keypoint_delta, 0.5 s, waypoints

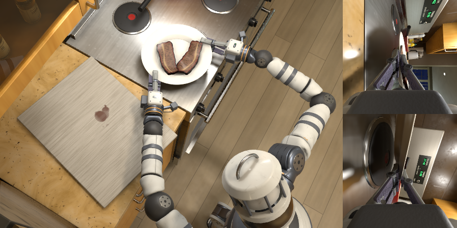R 190 1314 800, -91 15 39, -19 -98 -5, 2. L 1 1315 652, 2 16 99, 11 -98 15, 2. Camera 1375, 4 93 36, 100 -5 0

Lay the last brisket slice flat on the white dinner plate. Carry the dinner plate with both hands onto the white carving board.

R439409484491481485494489484 L455408461479493499479484502
